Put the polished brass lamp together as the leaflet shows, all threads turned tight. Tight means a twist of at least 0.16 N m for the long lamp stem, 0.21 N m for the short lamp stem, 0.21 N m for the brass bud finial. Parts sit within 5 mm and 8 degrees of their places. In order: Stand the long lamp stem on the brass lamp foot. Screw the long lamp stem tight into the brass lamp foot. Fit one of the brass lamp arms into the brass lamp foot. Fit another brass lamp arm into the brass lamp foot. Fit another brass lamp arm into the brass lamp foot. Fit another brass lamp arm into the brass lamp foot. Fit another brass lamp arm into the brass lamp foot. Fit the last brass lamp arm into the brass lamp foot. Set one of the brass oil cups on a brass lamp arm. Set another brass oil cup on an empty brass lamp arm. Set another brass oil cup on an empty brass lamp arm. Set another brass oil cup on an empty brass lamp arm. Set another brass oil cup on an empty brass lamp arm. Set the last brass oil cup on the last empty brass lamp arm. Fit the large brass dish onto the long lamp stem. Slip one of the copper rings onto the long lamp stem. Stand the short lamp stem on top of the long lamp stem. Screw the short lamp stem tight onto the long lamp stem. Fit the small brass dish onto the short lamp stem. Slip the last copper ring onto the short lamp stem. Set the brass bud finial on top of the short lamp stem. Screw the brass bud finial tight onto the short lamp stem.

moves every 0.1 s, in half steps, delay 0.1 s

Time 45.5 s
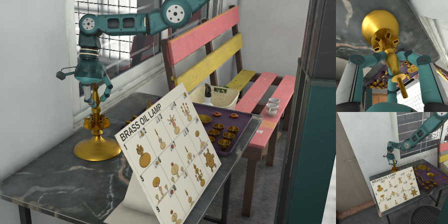C523 R446634578510595528529470591027t500477652i519511652m482510651e511560572

R498498502500620504500i487491493m511492494
R498498502500620504500i487491493m511492494
R498498502500610502500i487491493m511492494
R498498502500568502500i487491493m511492494
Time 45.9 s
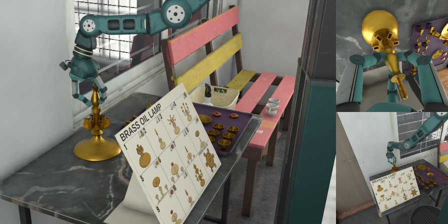C523 R446634578528596510589471534027t500477652i518511651m482510651e511560572

R500498500502526502500i488491493m511492494
R500498498i488491493m512491493
Ri488491494m512491494
R500498498500498502500t500509496i491493495m509493495
